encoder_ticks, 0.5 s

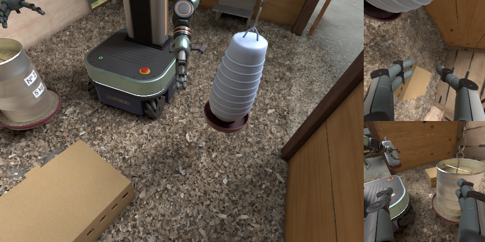R joints -20 37 45 -45 89 132, 243 -377 423, 46 86 -21, 87 -48 -6, 126, tips 0 -75 146, 12 74 147, -12 74 147. L joints -42 9 100 114 21 85, 313 356 394, 76 32 -57, 54 19 82, 46, tips 0 32 146, 12 -31 146, -12 -31 146. Torso joints 424. Camera 817 533 825, -62 -20 -76, -37 93 6
1819,2472,2564,1535,3063,3548,126,0,-75,146,12,74,147,-12,74,147,1574,2148,3191,3347,2284,3014,46,0,32,146,12,-31,146,-12,-31,146,424

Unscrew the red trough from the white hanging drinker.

1817,2487,2574,1538,3077,3532,126,0,-75,146,12,74,147,-12,74,147,1718,2035,3212,3593,2704,2898,47,0,32,146,12,-31,147,-12,-31,147,424
